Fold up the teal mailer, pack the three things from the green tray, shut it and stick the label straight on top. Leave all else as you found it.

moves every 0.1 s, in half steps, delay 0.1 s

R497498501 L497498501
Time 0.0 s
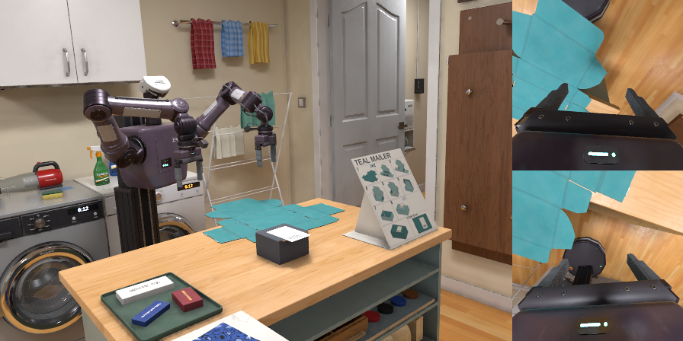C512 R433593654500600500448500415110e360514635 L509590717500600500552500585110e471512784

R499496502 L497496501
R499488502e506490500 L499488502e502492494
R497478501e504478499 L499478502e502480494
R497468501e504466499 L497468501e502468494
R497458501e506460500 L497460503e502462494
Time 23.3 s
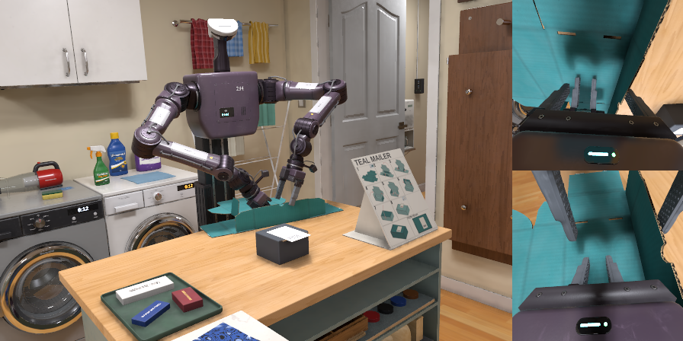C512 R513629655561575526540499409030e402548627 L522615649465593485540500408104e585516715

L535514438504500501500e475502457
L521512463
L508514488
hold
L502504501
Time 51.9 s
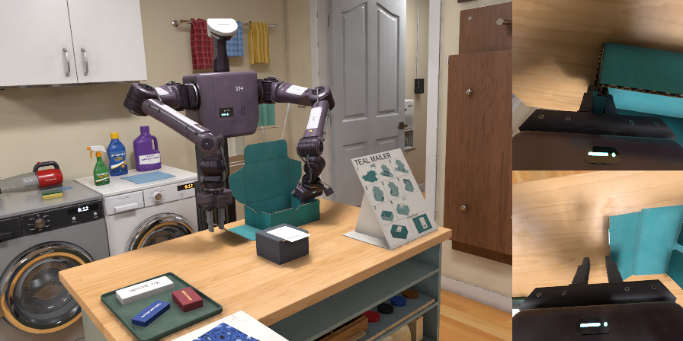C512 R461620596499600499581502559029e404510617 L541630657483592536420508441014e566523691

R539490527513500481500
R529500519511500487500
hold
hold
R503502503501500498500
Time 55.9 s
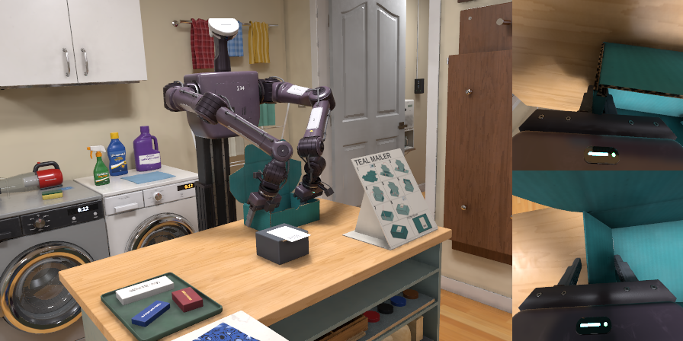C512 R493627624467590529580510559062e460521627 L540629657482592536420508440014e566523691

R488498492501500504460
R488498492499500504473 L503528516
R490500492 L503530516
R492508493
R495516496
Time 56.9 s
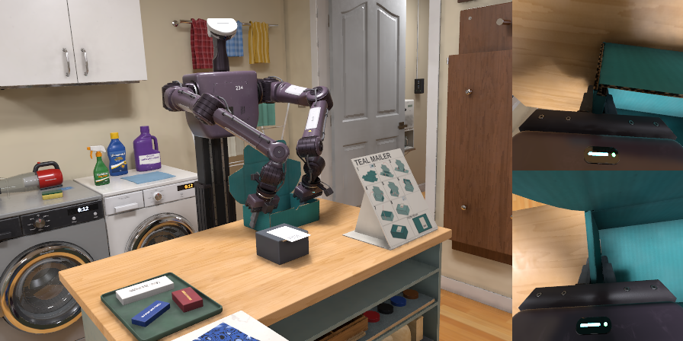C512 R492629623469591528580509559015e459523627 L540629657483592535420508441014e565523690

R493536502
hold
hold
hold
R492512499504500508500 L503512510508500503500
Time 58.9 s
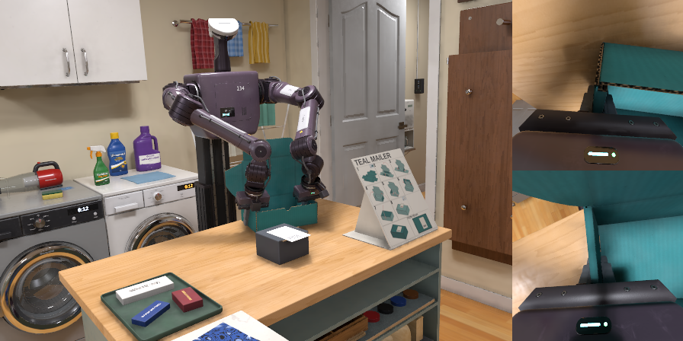C512 R487627625481593533594507534013e440521618 L542627645492592539406506466013e552521681

L503500503 B499490506
B498483511
R490500499501500504500 B497477515
B496470519
R489500500 B495463523
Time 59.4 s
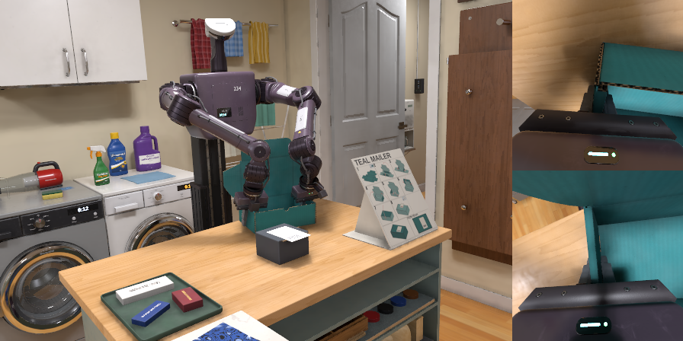C512 R484627624480593532593507537013e437521615 L539627645491592538407506463013e547521681

B494458527
B494453531
B494449533
B494445535
B494442537
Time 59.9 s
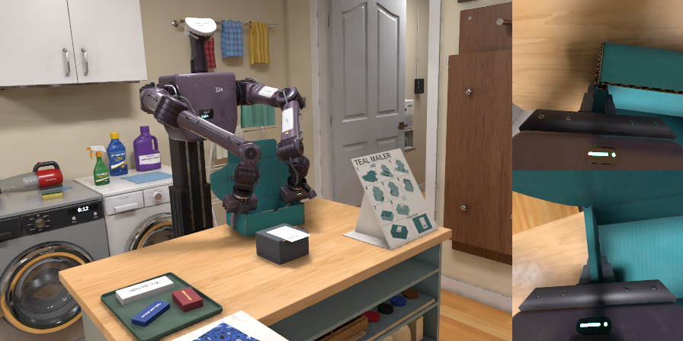C512 R474627617477593530588507546013e428521603 L526627644487592537412506453013e530521681

B493439539
B493437540
B493436541
B493437541
B493437541
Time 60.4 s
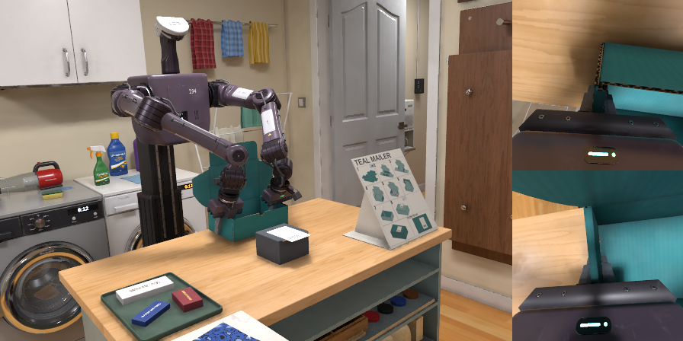C512 R461627605472593526580507559013e418521585 L508627640481592535420506440013e507521677

B493438540
B493441538
B494444536
B494447534
B494451531
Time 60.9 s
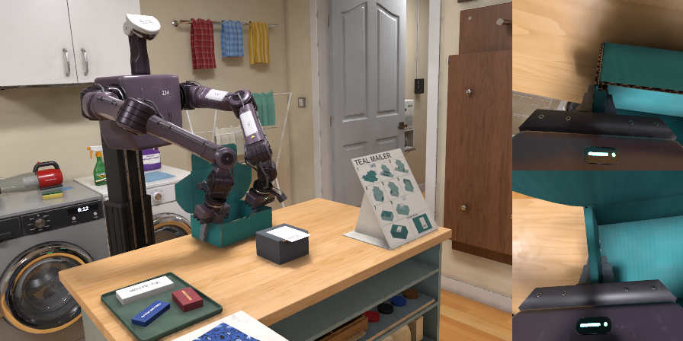C512 R450627592469592522570507571013e411521565 L491627633476592532430506429013e485521670

B495456528
B495461525
B496467522
B496473517
B497480513
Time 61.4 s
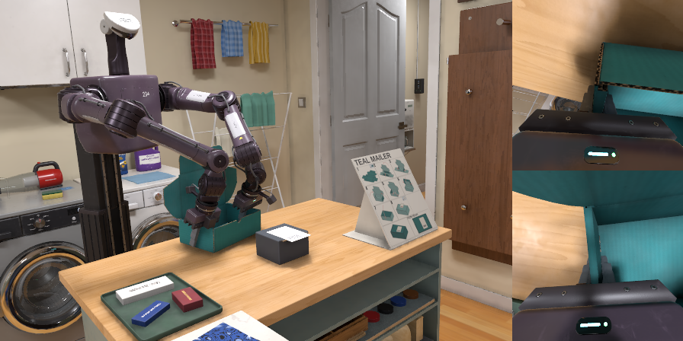C512 R443627581467592519563507578013e407521551 L480627627473592529437507422013e470521663

B498487509
hold
hold
hold
hold
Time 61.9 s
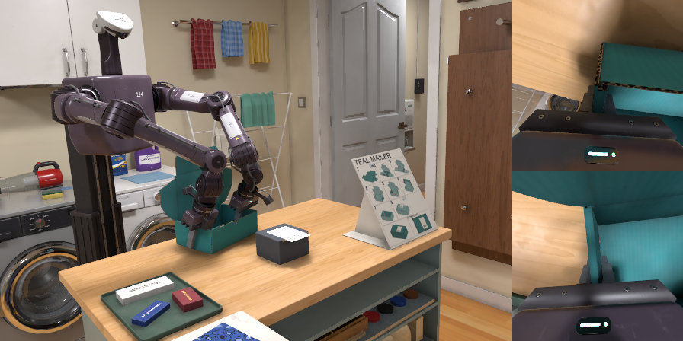C512 R442627579466592518561507579013e407521548 L478627625472592528440506421013e467521661

hold
hold
R497504501500500500500 L497502501500500500500
R499510502 L497508503
R497508501
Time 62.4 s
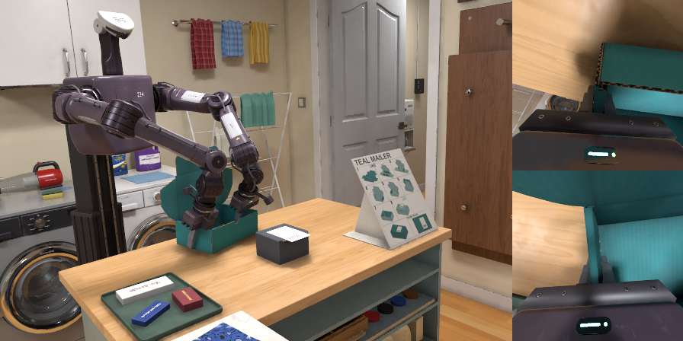C512 R442628579467593518561506579012e406521547 L478627625472592528440505420012e467522661

L499500504
hold
hold
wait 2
R496496501 L496498505
L495496507
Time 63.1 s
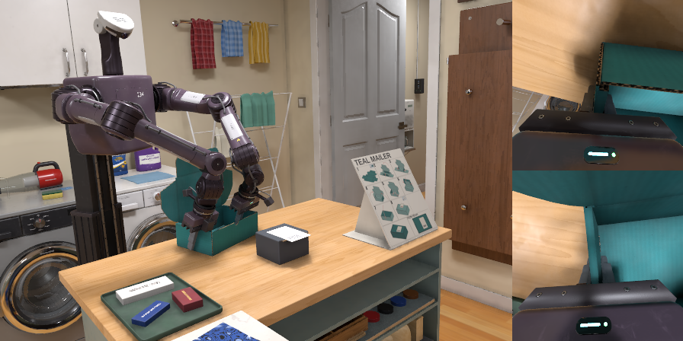C512 R442629579467593519561506579012e406522547 L478628625471592527440505420012e466522661

R496496501
R496498501
hold
hold
R496498501497500501532 L497498503503500499532
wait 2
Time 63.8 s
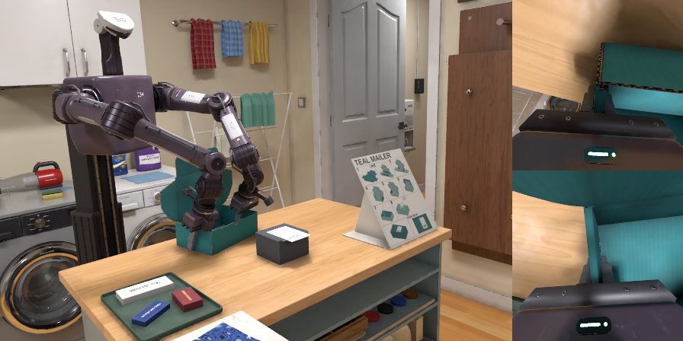C512 R442628579467593519561506579012e406522547 L478628625471592527440505420012e467522661

L498498506
L497498503501502498500
L497498503
hold
hold
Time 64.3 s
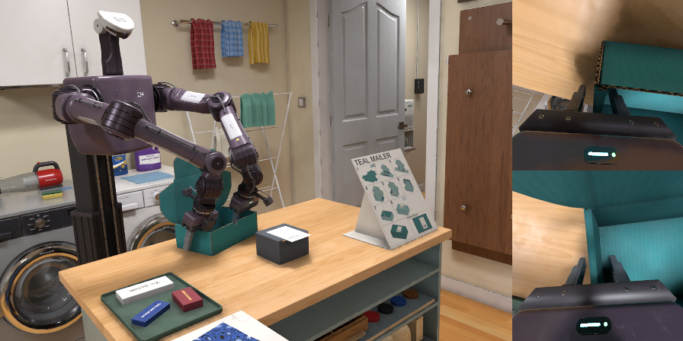C512 R442628579467593518561507579044e406522547 L478628626472592528439506421044e466522661

R501476498496510494500 L499478502496488494500
R508434494490532481500 L505436498485466482500
R515402493485546471500 L511402493477452475500
R517390493482550468500 L510388489474446472500
R505412474483554475500 L515404505479442476500
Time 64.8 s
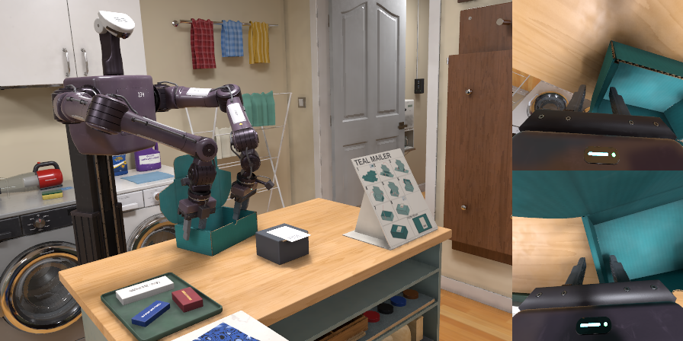C512 R444616577482597516576504565044e396515538 L479616624479597514459504409044e474513678

R483458435488560492500 L527438539491438488500
R466496403493564502500e435496469 L536466561499434497500e501484581
R461508393494564504500 L537474568502432501500e496474573
R457508392492564504500 L535472570502432501500e492482571
R454508395492564504500 L532470571501432503500e489494568
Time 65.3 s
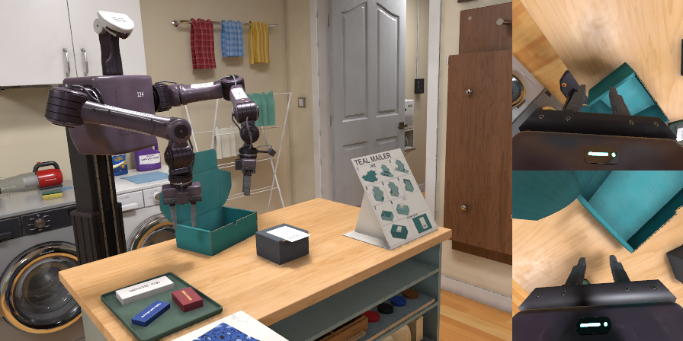C512 R440605559498600509599501513044e376511527 L487600635489599496517498402044e476505705

R455514399492564504500 L534470573501432504500e485496567
R459520399493564502500 L536472572501432504500
R460528397495564502500 L528478559501444503500
R459532394495564502500 L513488528500472500500
R459534394494564500500 L502498507500494500500
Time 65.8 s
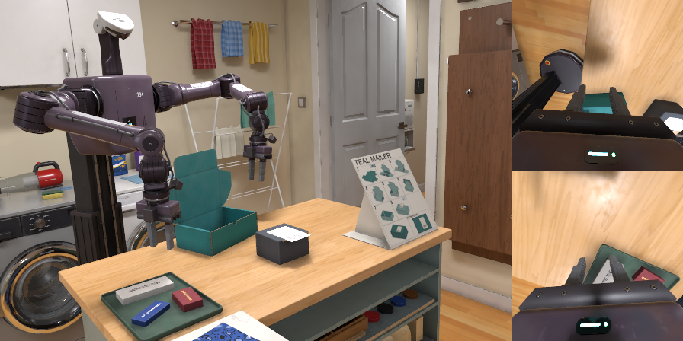C512 R428611530499600504588503453044e360513523 L497592653491599490572500430044e472504724

R459536394492564499500 L498500499
R466528416494552500500e491506501
R482512460498526499500
R496498494498506499500
hold
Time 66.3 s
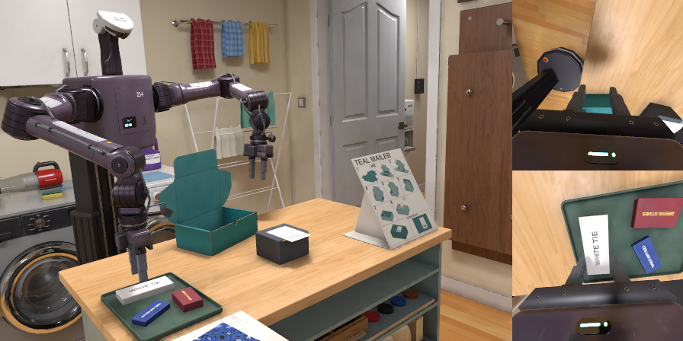C512 R419618506500600501556501417044e354516523 L497592653491599490574500432044e472504725

hold
hold
hold
R499500502 L498498499
hold
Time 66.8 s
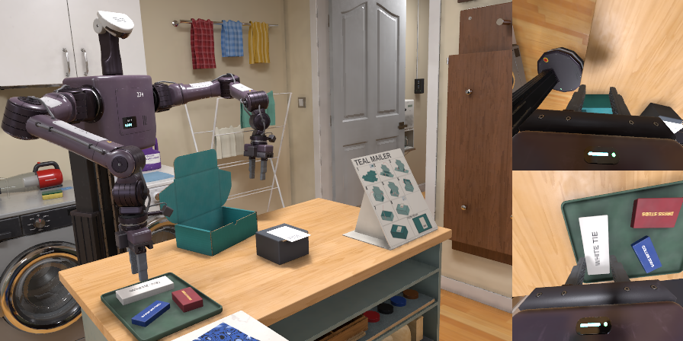C512 R419618507500600500556500417044e354516523 L497592653491599490573500432044e472504725

L499500502
hold
hold
R501506504500500500531
R501512504
R501516504
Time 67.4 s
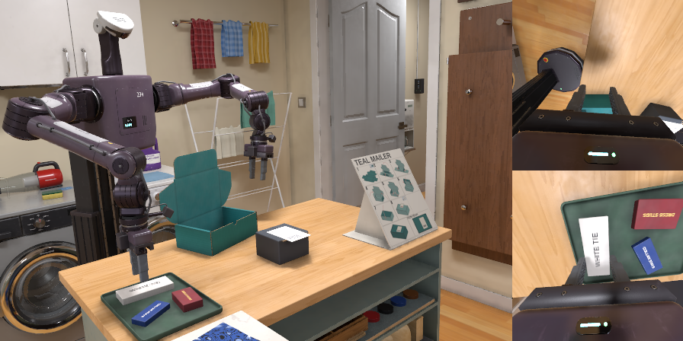C512 R420620507500600500556500417044e355516523 L497592653491599490573500432044e472504725

R501516504
R501516504500502500500
R501518504
R501530504
R499540504
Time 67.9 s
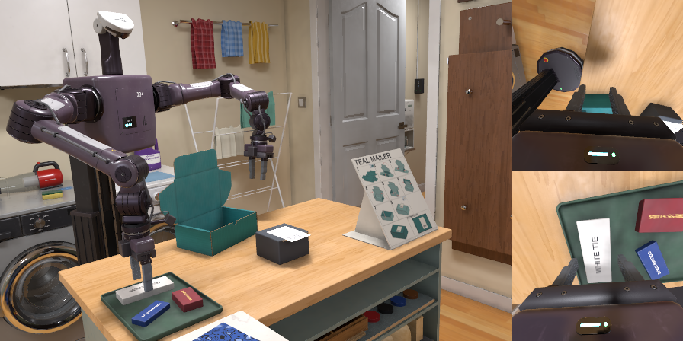C512 R420625508500600500555500416075e357518523 L497592653491599490573500432044e472504725

R499526502
R497508501
R497498501
hold
hold
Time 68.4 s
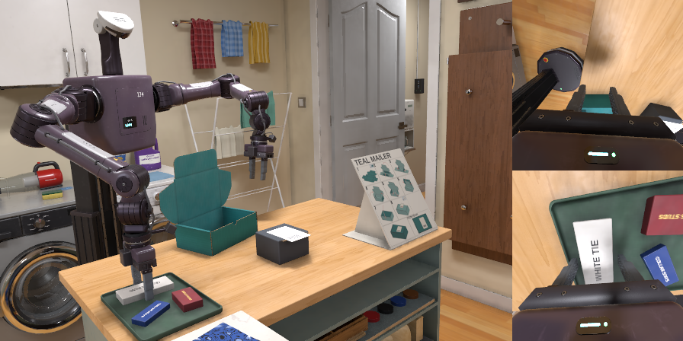C512 R420630508500600500555500416075e359521523 L497592653491599490573500432044e472504725

hold
R499498502500500500466
hold
hold
hold
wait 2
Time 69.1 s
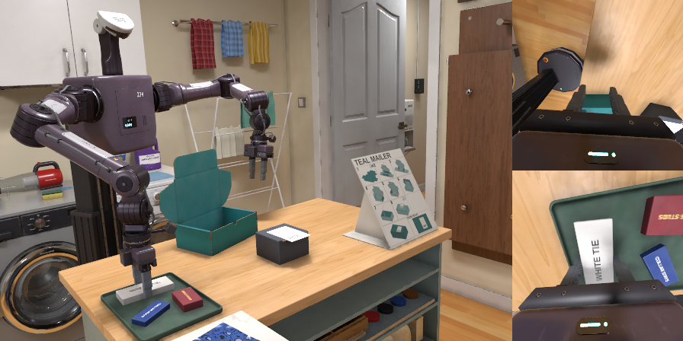C512 R420630508500600500555500416055e359521523 L497592653491599490573500432044e472504725

hold
hold
R499490502
R499478502
R504452514500494500500
R511418534501482498500
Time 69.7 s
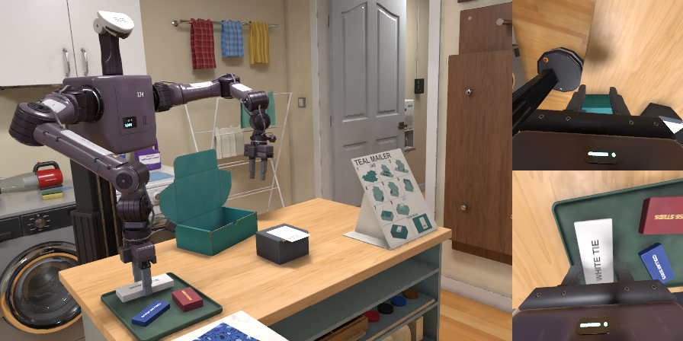C512 R420627508500600500555500417054e358520523 L497592653491599490573500432044e472504725

R526410560501466498500e499466497
R538432590501450498500e521472501
R546452610503440497500e538482501
R551456615503436497500
R549458613503436497500
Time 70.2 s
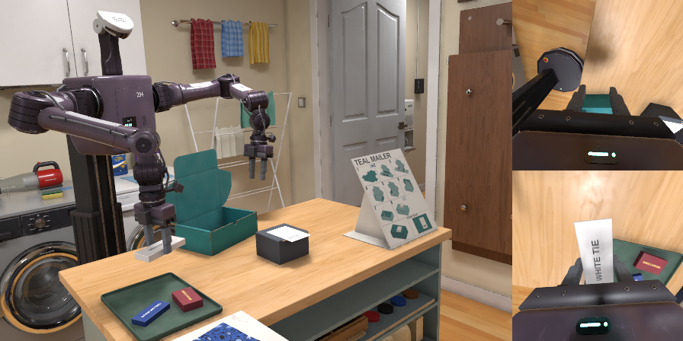C512 R430609529502600502585499447054e359513523 L497592653491599490573500432044e472504725

R549460613501436496500
R548468612502438494500
R547480614502436494500e575490522
R549494615502436494500e583494529
R549506615500436494500e585498534
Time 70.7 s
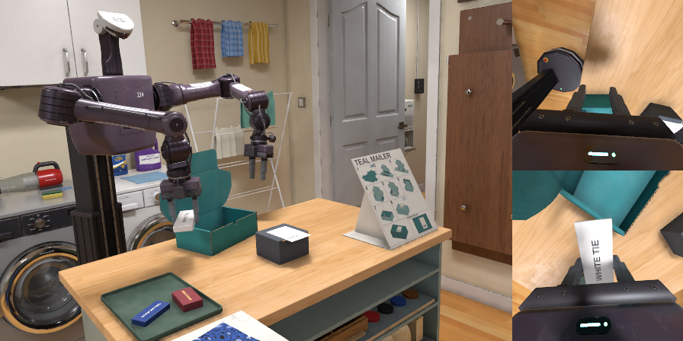C512 R444601560504600505600495506054e375509526 L497592653491599490573500432044e472504725

R551512615501436492500e588504546
R549512613501436492500e587504554
R548510612501438492500e582504556
R548510612501438492500e581502566
R535510587500452494500
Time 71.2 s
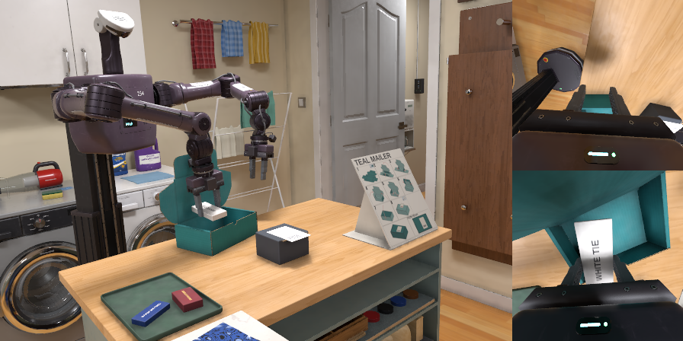C512 R458604592506599509578490562054e398509539 L498592654491599490573500432044e472503725

R516502539499476496500
R500498506
hold
hold
hold
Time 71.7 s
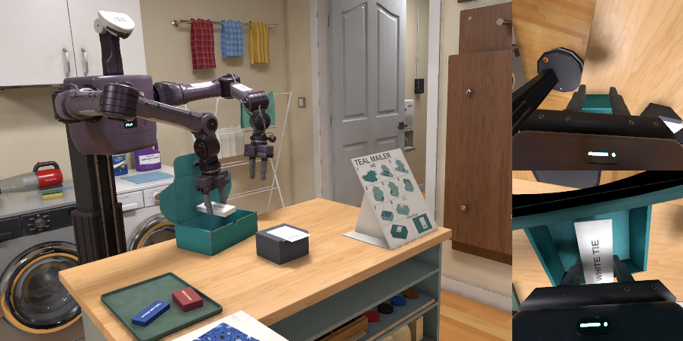C512 R462605600507599510566488574054e406510546 L497592653491599490573500432044e472504725

hold
R498498499
hold
hold
hold
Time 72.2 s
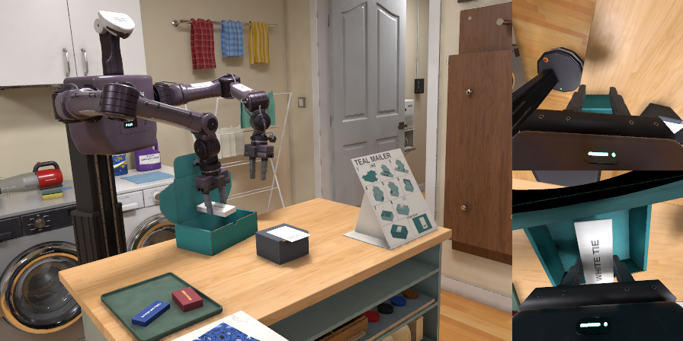C512 R462605600507599509566488574054e406510546 L498592654491599490573500432044e472504725

R494540500494496504500
R491580501489490507500
R492596504488488509500
R494588504489490507500
R493568502492494504500
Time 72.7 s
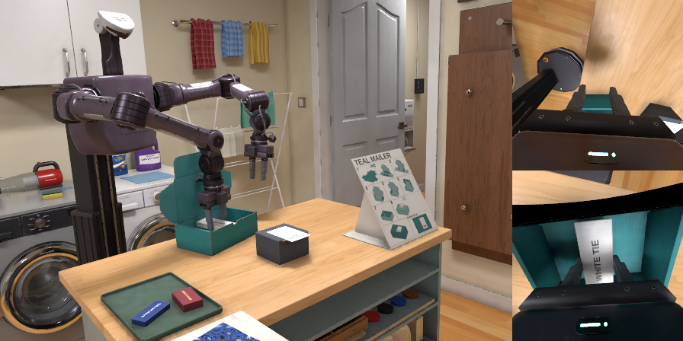C512 R461622600501600503561497579054e411517553 L498592654491599490573500432044e472504725

R494542500
R494518498
R496504499
hold
hold
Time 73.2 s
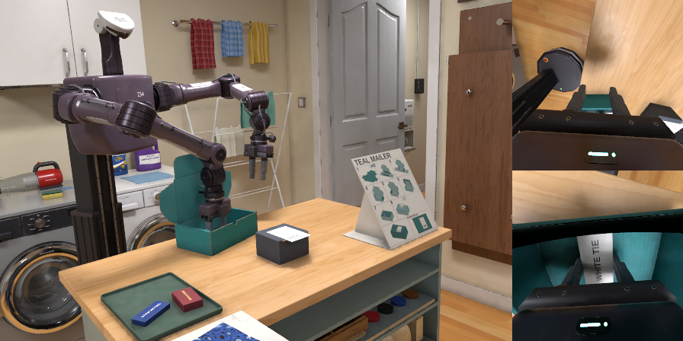C512 R461630600500600500560500580054e413522557 L497592654491599490573500432044e472504725

R498498499500500500510
hold
hold
hold
hold
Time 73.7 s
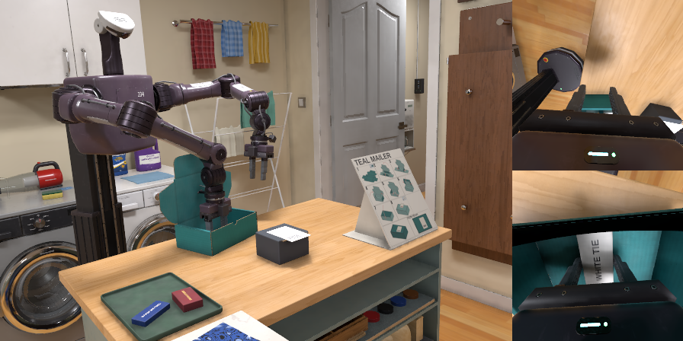C512 R461630600500600500560500580064e414522557 L498592654491599490573500432044e472504725

hold
R496496499
R496476499
R498448499503502499500
R499414496508508494500e477452462
R496392486514516490500e461446442
